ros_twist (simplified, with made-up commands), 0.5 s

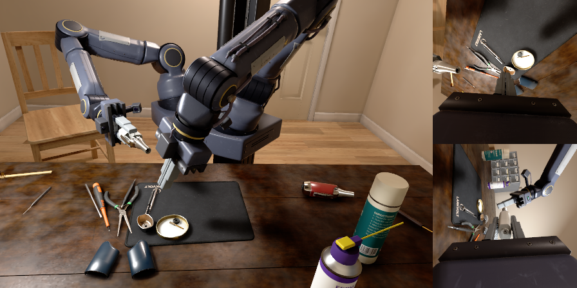R 480 139 128, 18 98 0, 0 0 100, 26. L 524 310 106, 18 -31 -93, 22 94 -27, 1. Camera 842 681 454, -69 -55 -47, -64 76 6

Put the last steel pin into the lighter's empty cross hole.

right_twist: {linear: {x: 0.000, y: 0.000, z: 0.000}, angular: {x: 0.00, y: 0.00, z: 0.00}}
right_gripper: {position: 0.000}
left_twist: {linear: {x: -0.024, y: -0.055, z: 0.088}, angular: {x: -0.37, y: -0.42, z: -0.32}}
left_gripper: {position: 0.003}
